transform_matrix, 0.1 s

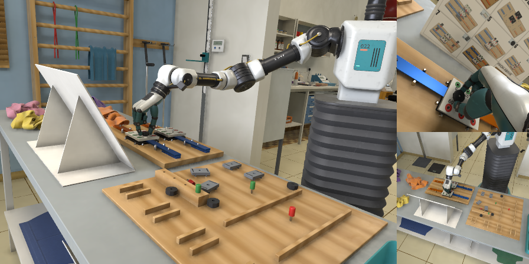R 455 -706 59, 0 0 -100, 87 -50 0, 10, tips 16 30 125, 15 66 126, 6 45 69, -10 42 62, -22 40 56. Base. Camera 1320 -192 315, -91 -33 -24, -36 93 7
matrix: 0.498 0.867 -0.001 0.455 0.867 -0.498 -0.001 -0.706 -0.002 0.000 -1.000 0.059; gripper: 0.010; thumb: 0.016 0.030 0.125; index: 0.015 0.066 0.126; middle: 0.006 0.045 0.069; ring: -0.010 0.042 0.062; little: -0.022 0.040 0.056
base: 0.000 0.000 0.000

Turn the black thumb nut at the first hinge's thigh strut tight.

matrix: 0.498 0.867 -0.001 0.455 0.867 -0.498 0.000 -0.705 -0.001 -0.001 -1.000 0.059; gripper: 0.016; thumb: 0.016 0.026 0.125; index: 0.014 0.069 0.125; ring: -0.010 0.042 0.063; little: -0.021 0.040 0.055
base: 0.000 0.000 0.001
